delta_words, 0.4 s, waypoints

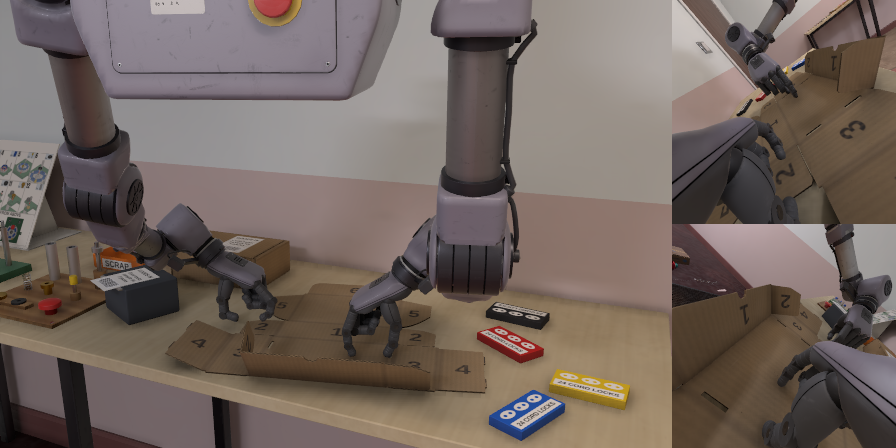R 56 516 1039, -1 100 0, -99 -1 17, 27, tips 18 19 124, 23 80 125, 5 44 73, -11 40 65, -27 37 58. L -170 518 1163, 14 99 -3, -97 14 18, 28, tips 15 -17 108, 24 -77 110, 5 -44 74, -11 -40 66, -27 -37 59. Base. Camera 533, 0 27 96, 100 1 0

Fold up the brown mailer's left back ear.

R right 3 down 13 near 6 tipright 1 open 20t497484501i500509500m500500499r500500500l500500500 L right 5 down 7 near 2 tipaway 0 open 1t500500500i500500500m500500500r500500500l500500500 B500500500
